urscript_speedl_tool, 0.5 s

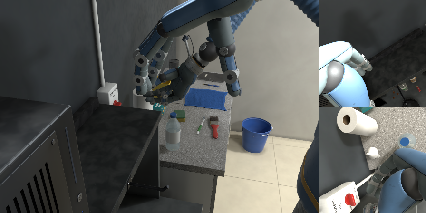R -51 592 1168, -92 25 -29, 11 90 43, 29, tips 27 47 198, 42 102 199, 11 102 199, -19 65 107. L 64 267 575, 0 100 0, 97 0 -25, 154, tips 26 17 196, 37 -167 198, 7 -168 200, -22 -169 194. Camera 970, 0 49 87, 100 0 0

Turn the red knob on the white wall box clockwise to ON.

speedl(in_tool([-0.028, 0.056, 0.029, 0.05, 0.47, 0.55]), a=5) # right
rq_move(208) # right
set_thumb([0.000, 0.000, 0.000]) # right
set_index([0.000, 0.000, 0.000]) # right
set_middle([0.000, 0.000, 0.000]) # right
set_ring([0.000, 0.000, 0.000]) # right
speedl(in_tool([0.000, 0.000, 0.000, 0.00, 0.00, 0.00]), a=5) # left
rq_move(0) # left
set_thumb([0.000, 0.000, 0.000]) # left
set_index([0.000, 0.000, 0.000]) # left
set_middle([0.000, 0.000, 0.000]) # left
set_ring([0.000, 0.000, 0.000]) # left
